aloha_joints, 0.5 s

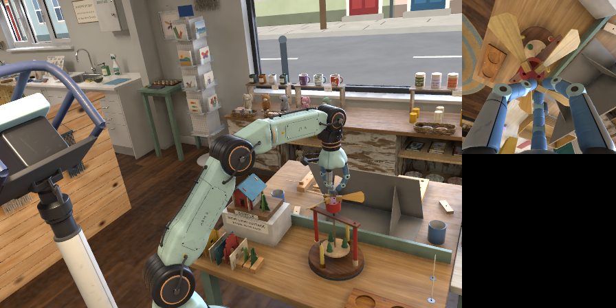R joints 118 41 58 6 84 -33, -284 -553 302, -2 0 -100, 7 -100 0, 11, tips 0 -13 146, 13 7 146, -12 6 147. Torso joints 282. Base. Camera -686 504 987, 55 -72 -42, -82 -55 -14
[2.053, 0.722, 1.005, 0.099, 1.464, -0.567, 0.08, 0.000, -0.013, 0.146, 0.013, 0.007, 0.146, -0.012, 0.006, 0.147, 0.282, 0.000, 0.000, 0.000]

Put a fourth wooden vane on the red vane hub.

[2.050, 0.717, 1.018, 0.098, 1.453, -0.566, 0.00, 0.001, -0.012, 0.146, 0.007, 0.006, 0.144, -0.005, 0.005, 0.144, 0.282, 0.000, 0.000, 0.000]
